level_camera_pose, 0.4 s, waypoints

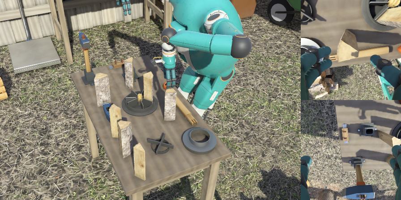R -156 766 1739, 0 100 -1, 40 -1 -91, 126, tips 0 -75 146, 12 74 147, -12 74 147. L 77 927 1276, 0 100 0, -21 0 98, 63, tips 0 41 146, 12 -40 147, -12 -39 147. Base. Camera 1879, 0 63 77, 100 1 0
R461691685500600499540499409126t500500500i500500500m500500500 L519732569500600500479500598063t500500500i500500500m500500500 B500500500

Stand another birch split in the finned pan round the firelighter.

R461692685500600499540499409126 L523732568500600499491501600063m500499500
